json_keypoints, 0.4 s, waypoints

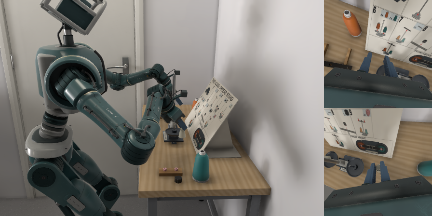R 466 -130 142, 59 21 -78, 27 -96 -5, 13. L 548 189 144, 59 -5 -81, -8 -100 0, 34. Base. Camera 126 -1149 594, 22 92 -33, 97 -23 1
{"right": {"points": [396.1, -154.5, 236.1, 461.9, -113.5, 142.9, 470.8, -145.7, 141.1]}, "left": {"points": [477.6, 194.8, 241.3, 545.9, 162.1, 144.4, 550.4, 216.4, 144.5]}, "base": [0.0, 0.0, 0.000]}

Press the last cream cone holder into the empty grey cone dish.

{"right": {"points": [402.6, -44.1, 268.4, 462.5, -3.3, 172.3, 471.4, -21.7, 172.2]}, "left": {"points": [477.8, 194.9, 241.3, 546.1, 162.1, 144.3, 550.5, 216.4, 144.4]}, "base": [0.0, 0.1, 0.000]}
